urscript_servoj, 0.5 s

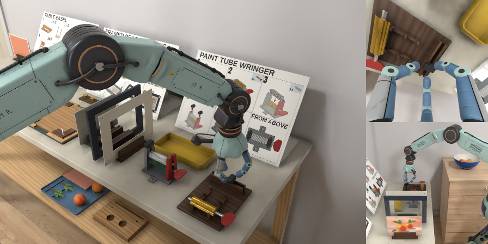R joints 13 54 61 6 52 -30, 644 -146 72, 11 2 -99, 97 23 11, 36, tips 0 -26 147, 22 13 147, -22 13 146. Torso joints 281. Base. Camera 63 -639 697, 55 66 -52, 77 -64 0
servoj([0.2345, 0.9379, 1.0697, 0.0974, 0.9077, -0.5198])
rq_move(191)
set_thumb([0.000, -0.026, 0.147])
set_index([0.022, 0.013, 0.147])
set_middle([-0.022, 0.013, 0.146])
set_torso([0.281])
set_base([0.000, 0.000, 0.0000])

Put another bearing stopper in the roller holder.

servoj([0.1201, 0.7403, 1.3149, 0.0515, 0.8889, -0.3809])
set_thumb([0.000, -0.025, 0.146])
set_middle([-0.023, 0.013, 0.146])
